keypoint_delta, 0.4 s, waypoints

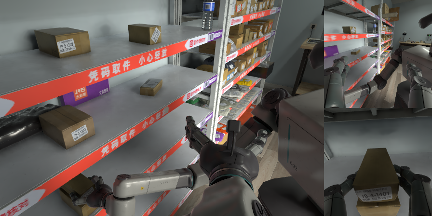R -311 669 611, -77 26 58, 60 0 80, 64, tips 0 -43 145, 12 38 146, -12 38 146. L 129 255 385, 21 7 98, 98 3 -21, 126, tips 0 75 145, 12 -74 147, -12 -74 147. Camera 774, 0 46 89, 100 1 0

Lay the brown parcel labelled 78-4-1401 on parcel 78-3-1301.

R499502499509500513492500490t500535491i500472494m500472494 L500500501500500499500500499
